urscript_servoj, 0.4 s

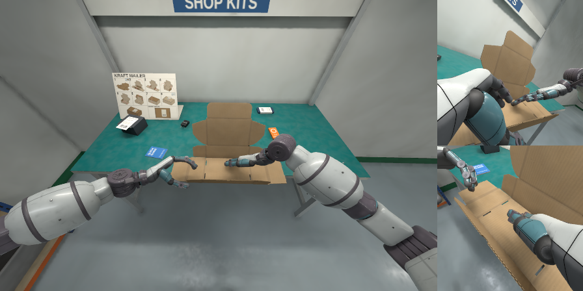R joints 46 45 -39 118 65 -77 29, 518 -105 841, -47 23 -85, 81 49 -32, 35, tips 73 128 92, 37 177 120, 6 190 126. L joints 38 66 -51 116 151 -18 -36, 517 128 896, -17 -89 -42, -95 27 -18, 70, tips 22 -13 153, 30 -103 155, 6 -103 155. Torso joints 489. Base. Head 0 48. Camera 185 0 1453, 67 0 -74, 0 -100 0
servoj([0.7973, 0.7853, -0.6830, 2.0535, 1.1338, -1.3413, 0.5062]) # right
rq_move(179) # right
set_thumb([0.073, 0.128, 0.092]) # right
set_index([0.037, 0.177, 0.120]) # right
set_middle([0.006, 0.190, 0.126]) # right
servoj([0.6649, 1.1593, -0.8828, 2.0250, 2.6322, -0.3167, -0.6246]) # left
rq_move(105) # left
set_thumb([0.022, -0.013, 0.153]) # left
set_index([0.030, -0.103, 0.155]) # left
set_middle([0.006, -0.103, 0.155]) # left
set_torso([0.489])
set_base([0.000, 0.000, 0.0000])
set_head([-0.0005, 0.8360])

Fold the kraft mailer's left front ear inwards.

servoj([0.8439, 0.7503, -0.7194, 1.9774, 1.1810, -1.4476, 0.5422]) # right
rq_move(212) # right
set_thumb([0.073, 0.128, 0.091]) # right
set_middle([-0.012, 0.176, 0.138]) # right
servoj([0.5024, 1.0377, -0.7285, 1.9327, 2.6054, -0.3334, -0.4570]) # left
set_thumb([0.022, -0.012, 0.153]) # left
set_torso([0.488])
set_base([0.000, 0.000, 0.0003])
set_head([-0.0005, 0.8336])
